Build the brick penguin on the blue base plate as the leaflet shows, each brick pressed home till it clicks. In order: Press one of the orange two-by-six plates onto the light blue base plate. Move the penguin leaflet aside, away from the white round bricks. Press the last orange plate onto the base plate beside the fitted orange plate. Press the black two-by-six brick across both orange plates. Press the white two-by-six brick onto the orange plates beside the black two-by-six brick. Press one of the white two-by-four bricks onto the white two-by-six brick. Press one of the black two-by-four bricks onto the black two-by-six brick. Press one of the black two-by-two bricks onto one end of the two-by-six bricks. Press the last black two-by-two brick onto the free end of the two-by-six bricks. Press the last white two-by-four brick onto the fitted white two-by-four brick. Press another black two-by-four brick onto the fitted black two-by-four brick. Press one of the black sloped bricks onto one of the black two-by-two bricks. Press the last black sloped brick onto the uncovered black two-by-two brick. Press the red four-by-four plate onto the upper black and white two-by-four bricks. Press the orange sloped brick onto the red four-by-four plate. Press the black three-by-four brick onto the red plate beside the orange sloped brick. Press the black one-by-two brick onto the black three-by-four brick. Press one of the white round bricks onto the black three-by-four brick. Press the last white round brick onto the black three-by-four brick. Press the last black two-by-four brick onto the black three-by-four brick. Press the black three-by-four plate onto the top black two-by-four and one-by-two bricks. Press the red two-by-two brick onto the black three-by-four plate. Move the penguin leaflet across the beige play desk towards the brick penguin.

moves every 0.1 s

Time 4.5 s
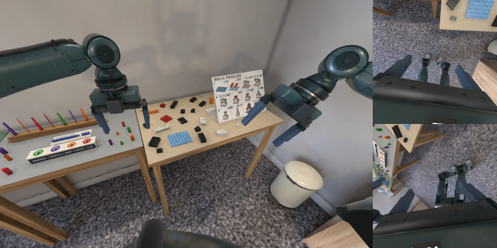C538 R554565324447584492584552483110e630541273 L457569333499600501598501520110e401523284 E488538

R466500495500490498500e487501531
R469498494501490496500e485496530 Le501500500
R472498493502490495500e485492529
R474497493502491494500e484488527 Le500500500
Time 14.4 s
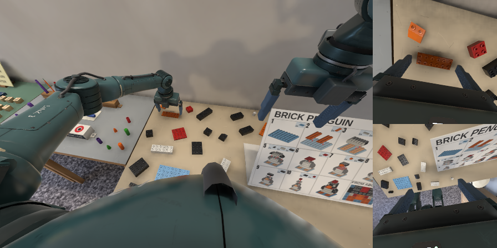C550 R560558304500600500599500483110e623506262 L480633385503599513598500479110e436555321 E510550

L500513500
L500507500
L500503500
hold
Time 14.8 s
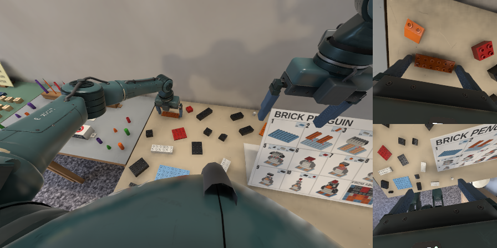C550 R560558304500600500599500483110e623506262 L480637385503599513598500479110e437557321 E510550

hold
L501500500500500500460
L501500500500500500460
L500500500500500500460
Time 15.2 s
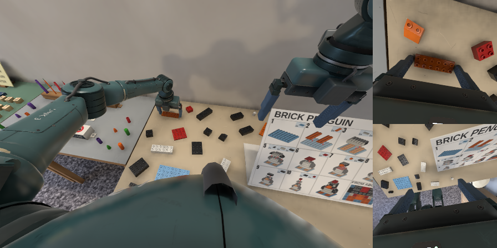C550 R560558304500600500599500483110e623506262 L480637385503599513598500479100e437557321 E510550

L499500500500500500460
L500500500500500500490
L500500500500500500490
L500499500500500500490
L500495500
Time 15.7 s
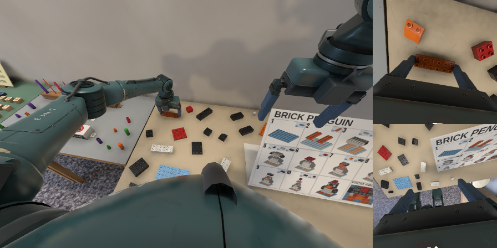C550 R560558304500600500599500483110e623506262 L480637385503599513598500479095e437557321 E510550

L500489500
L500483500
L500481500
L500486500
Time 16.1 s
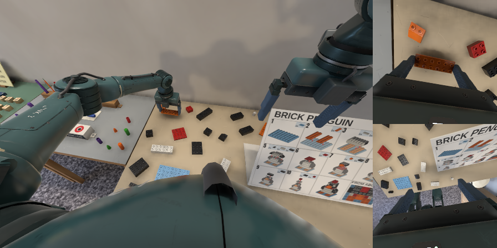C550 R560558304500600500599500483110e623506262 L480631385503599514598500479095e435554322 E510550

hold
hold
hold
L501495486500504500500e486492499
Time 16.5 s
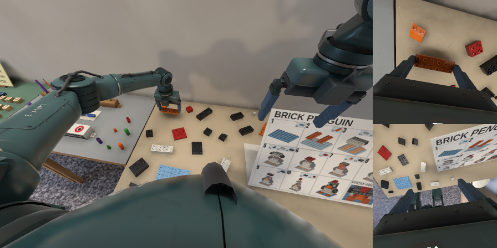C550 R560558304500600500599500483110e623506262 L480629385503599513598500479095e434553322 E510550

L501490469500510500500
L500491454500518500500
L499497446500524500500
L499500443499531500500e465493488
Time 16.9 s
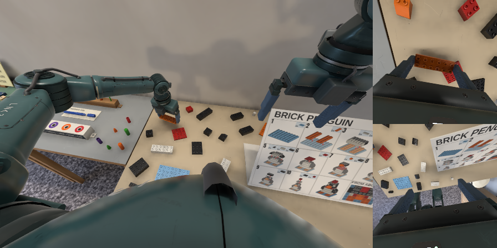C550 R560558304500600500599500483110e623506262 L480627368506599513590500457095e420549319 E510550

L500501442499535500500e470494488
L501502442499538500500e474496488
L501503441499539501500e478497489
L500502441499539500500e482497490
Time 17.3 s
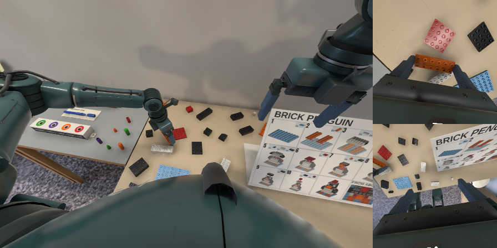C550 R560558304500600500599500483110e623506262 L481627340512599507549500413095e409547314 E510550

L500501442499538500500e484497491
L500501442499537500500e488498493
L500502442499534500500e493501495
L500503443499529500500e497502497
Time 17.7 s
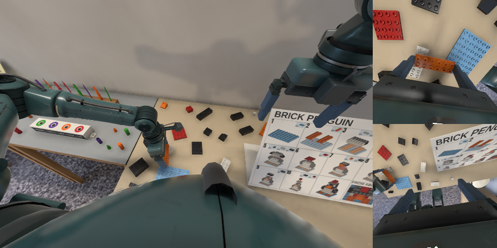C550 R560558304500600500599500483110e623506262 L480627315514599499499499400095e403546310 E510550

L500504445500524501500
L499508456500516500500
L499512470499508500500
L500510485
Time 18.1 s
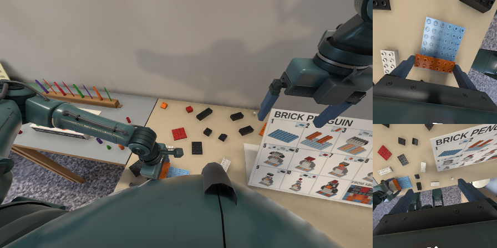C550 R560558304500600500599500483110e623506262 L480630299513599496479499402095e403550310 E510550

L500507495
hold
hold
L500500501
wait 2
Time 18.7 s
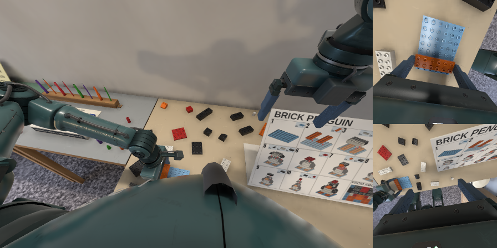C550 R560558304500600500599500483110e623506262 L480632298513599496479498402095e404551310 E510550

L500502500
L500505499500500499500
L500506499
L500505500
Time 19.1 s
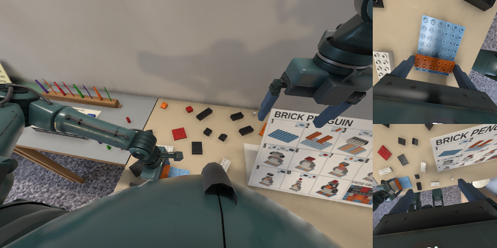C550 R560558304500600500599500483110e623506262 L480634298514599496479499402095e404552309 E510550

hold
hold
L500505500
L501508500
L501509500
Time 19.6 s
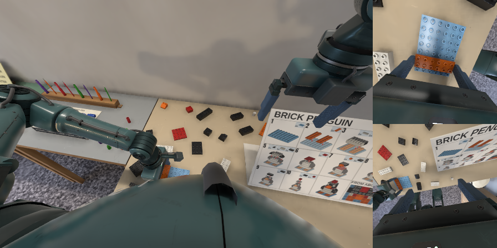C550 R560558304500600500599500483110e623506262 L480634298514599496479499402095e404552310 E510550

hold
hold
hold
L500505500
L500501500500500500510
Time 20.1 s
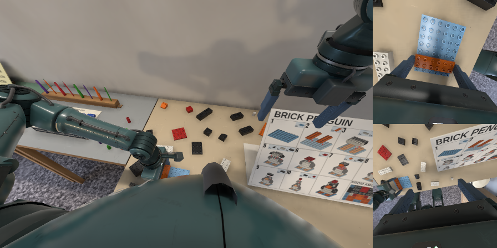C550 R560558304500600500599500483110e623506262 L480634298514599496479499402095e404552310 E510550

L500501500500500500508
hold
L500500500
L500498500
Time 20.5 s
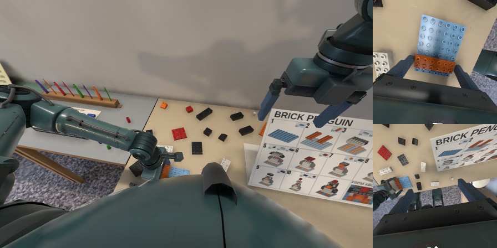C550 R560558304500600500599500483110e623506262 L480635298514599496479499402103e404552309 E510550

L500491500
L500485500
L503489500501500500500
L506497499502500500500
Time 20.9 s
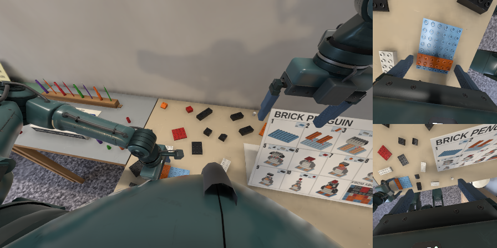C550 R560558304500600500599500483110e623506262 L481630298514599497479500402103e403550310 E510550

hold
L501501500
hold
L500501500500500500467
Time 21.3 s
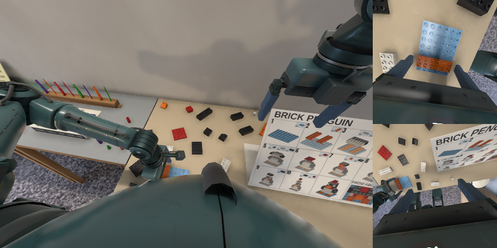C550 R560558304500600500599500483110e623506262 L482631298514599498479501402102e405551310 E510550

hold
hold
hold
hold
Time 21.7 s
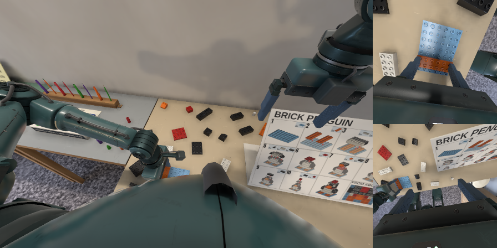C550 R560558304500600500599500483110e623506262 L482631298514599498479501402070e405551310 E510550

hold
L500502500
L501506500
L501511500
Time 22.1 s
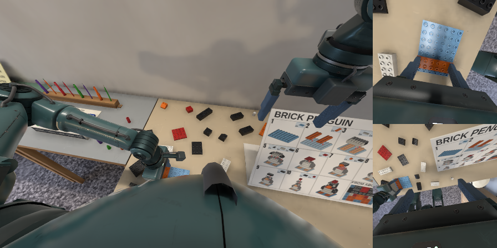C550 R560558304500600500599500483110e623506262 L482632298514599498479501402070e405552310 E510550

L501514499
L500516500
hold
L499512500
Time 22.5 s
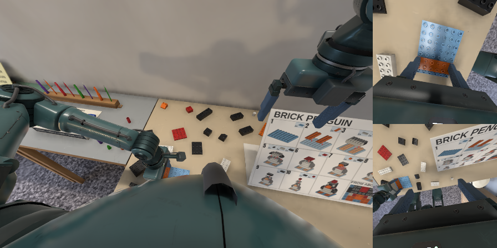C550 R560559304500600500599500483110e623506263 L482633298514599498479501402070e405553311 E510550

L499505500e502499502
L499502500e501497502
Le502499501
hold
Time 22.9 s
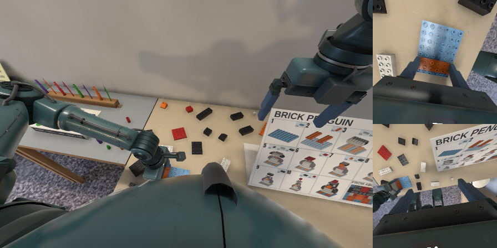C550 R560558304500600500599500483110e623506262 L482632298514599498479501402070e406551311 E510550

hold
hold
L499497500
L499493500
L498494501
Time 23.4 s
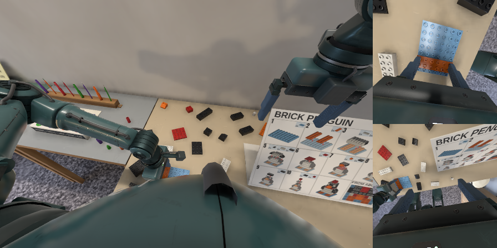C550 R560558304500600500599500483110e623506262 L482631298514599498479501402070e405551311 E510550

L497499502
hold
hold
L500500501
L500500501500500500495
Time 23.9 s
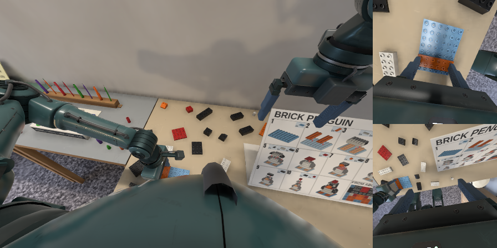C550 R560558304500600500599500483110e623506262 L481631298514599498479501402070e405550310 E510550

hold
hold
hold
L500503500
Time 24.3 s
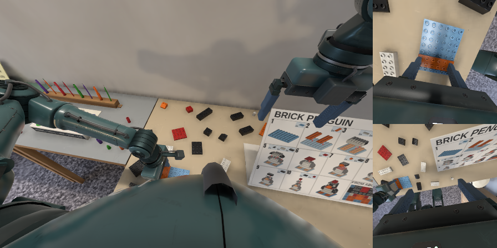C550 R560558304500600500599500483110e623506262 L481631299514599498479501402065e405550310 E510550

L500506500
L500509500501500500500
L499509500504500500500
L499513500506500499500
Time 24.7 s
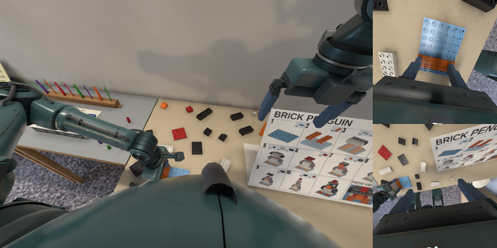C550 R560558304500600500599500483110e623506262 L481633299514599501479504402065e405551311 E510550

L500515500505500499500
L500517501501499499500
L501517501497499500500
L501516501495499501500
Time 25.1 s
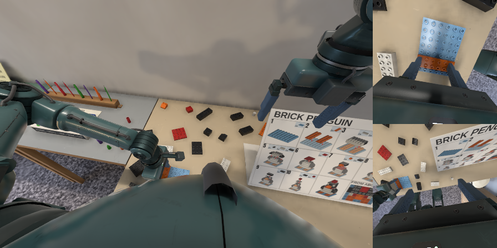C550 R560558304500600500599500483110e623506262 L481633299513599497479500402064e405551311 E510550

L500515500493499501500
L500515499493499500500
L500515499494500500500
L500516499498500499500
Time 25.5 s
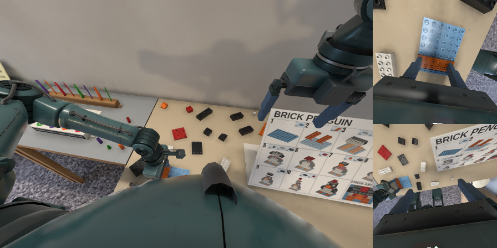C550 R560558304500600500599500483110e623506263 L481633300512599495479497402063e406551312 E510550

L500516500502500499500
L501515500502500499500
hold
L500512500
L499506500
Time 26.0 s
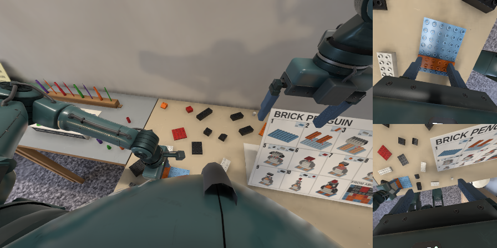C550 R560558304500600500599500483110e623506262 L481633299513599498480500402063e405551311 E510550

L499504499
L499503499
hold
hold
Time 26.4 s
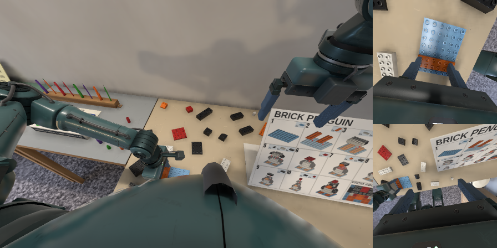C550 R560558304500600500599500483110e623506262 L481633299514599497480500402064e405551310 E510550

hold
Re499496498
Re497488495
Re494481492
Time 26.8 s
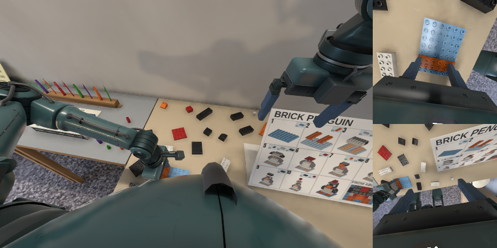C550 R560558304500600500599500483110e622504261 L481633299514599497480500402065e405551310 E510550

Re493479491
Re492479491
Re492481492
hold
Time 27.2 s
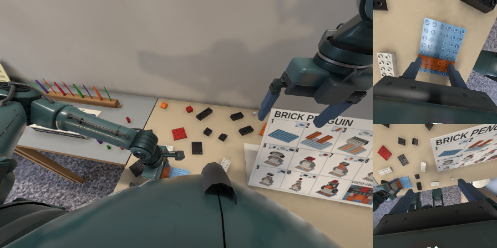C550 R560558304500600500599500483110e619495257 L481633299514599497480500402065e405551310 E510550

hold
hold
R511489496502494502460 L499492500
R523480492505487504500 L500480500501501501500
